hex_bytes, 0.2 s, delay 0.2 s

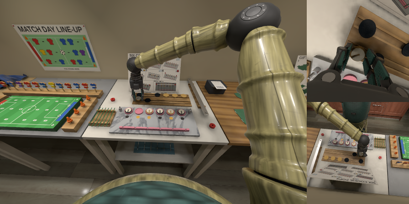R -108 453 579, 0 100 1, 100 0 9, 42. Camera 503, 0 66 76, 100 0 0

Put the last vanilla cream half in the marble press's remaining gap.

66C7CA7CF80D7F4520A59
